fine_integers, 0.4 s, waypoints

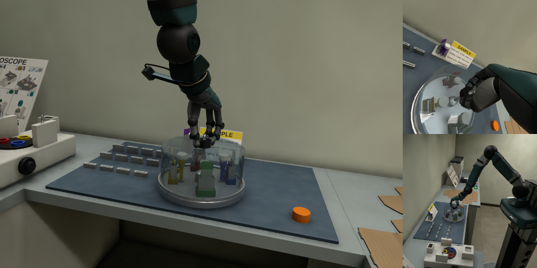R 444 -352 128, 0 1 -100, 71 -70 0, 26, tips 16 28 123, 21 69 125, 5 70 124. Base. Camera -186 -270 313, 96 -12 -26, -10 -99 7
44396,-35200,12778,-28930,-12104,-48,2629,1601,2810,12348,2074,6909,12501,453,6968,12445,0,0,0

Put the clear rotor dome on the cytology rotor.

44259,-35211,12768,-28928,-12109,-53,3043,1595,2470,12358,2086,7239,12509,449,7294,12454,-5,0,1
